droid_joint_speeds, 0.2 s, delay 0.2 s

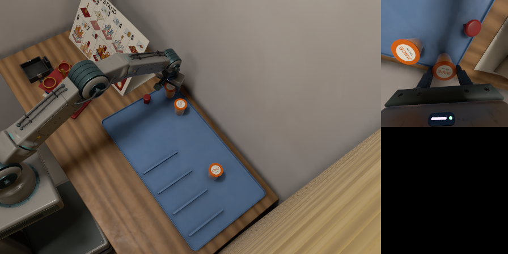R joints -11 62 -4 57 9 52 -26, 761 129 83, 15 9 -99, -51 86 0, 56. Torso joints 542. Base. Camera 262 -564 1330, 33 34 -88, 84 -52 12

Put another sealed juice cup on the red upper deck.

[-0.08, -0.47, -0.01, 0.32, -0.04, 0.15, 0.08, 0.58, 0.000, 0.000, 0.000, 0.00]
